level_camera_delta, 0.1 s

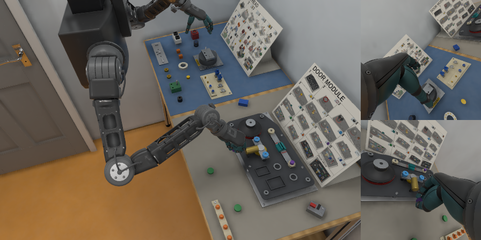R 140 988 656, 1 100 -1, 97 -1 -25, 8, tips 15 34 124, 24 57 125, 6 57 125, -10 42 56. L 25 843 1268, 0 100 0, -100 0 10, 96, tips 15 12 123, 21 -106 124, 4 -106 125, -13 -107 122. Base. Camera 1097, -6 77 64, 100 8 0

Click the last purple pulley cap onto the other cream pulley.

R548491533500500499492t500511497i499495498m500496498r500500500 L500500500500500500500 B500500500
